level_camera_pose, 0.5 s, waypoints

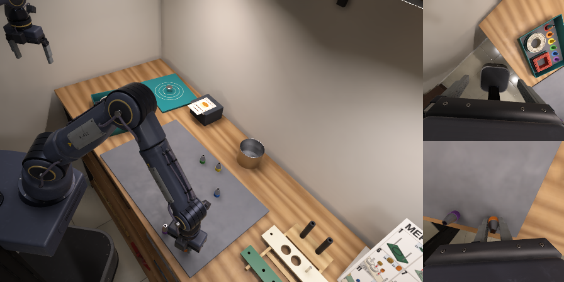R 22 894 356, 0 100 0, 88 0 -48, 22. L -596 637 942, 0 100 0, 99 0 -11, 110. Base. Camera 1791, 9 73 68, 99 -12 0
R506723339500600500588500452022 L351659485500600500599500489110 B500500500

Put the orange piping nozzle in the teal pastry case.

R504707350500600500588500453019
